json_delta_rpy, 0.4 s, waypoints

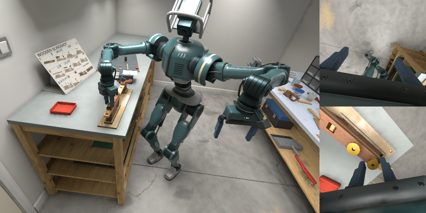R 516 -72 124, 0 1 -100, -13 99 1, 35. L 353 535 268, -1 0 -100, 71 -71 -1, 110. Base. Camera 883 642 690, -60 -55 -58, -72 68 10

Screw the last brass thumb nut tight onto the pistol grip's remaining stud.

{"right": {"position": {"x": 0.0, "y": -0.1, "z": 0.0}, "rotation": {"roll": 0.0, "pitch": 0.0, "yaw": 17.1}, "grip": 0.15}}
